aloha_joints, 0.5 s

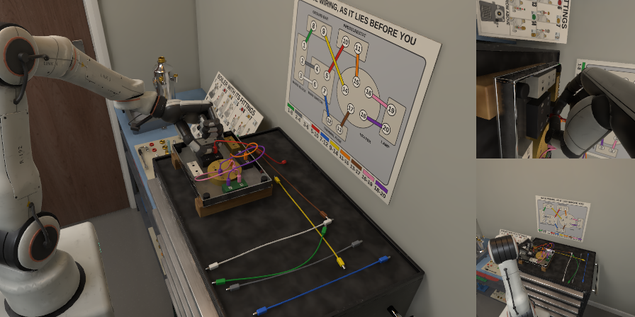R joints -46 10 121 -98 66 39, 563 199 82, 33 -73 -60, 91 42 0, 0, tips 25 54 154, 26 79 157, 9 64 89, -14 61 80, -32 60 72. Torso joints 527. Base. Camera 238 -651 740, 34 72 -60, 91 -42 0
[-0.811, 0.181, 2.108, -1.703, 1.148, 0.677, 0.00, 0.025, 0.054, 0.154, 0.026, 0.079, 0.157, 0.009, 0.064, 0.089, -0.014, 0.061, 0.080, -0.032, 0.060, 0.072, 0.527, 0.000, 0.000, 0.000]

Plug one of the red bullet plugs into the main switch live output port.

[-0.810, 0.188, 2.112, -1.706, 1.145, 0.687, 0.00, 0.025, 0.052, 0.154, 0.027, 0.080, 0.157, 0.009, 0.064, 0.089, -0.014, 0.061, 0.080, -0.031, 0.060, 0.072, 0.527, 0.000, 0.000, 0.000]
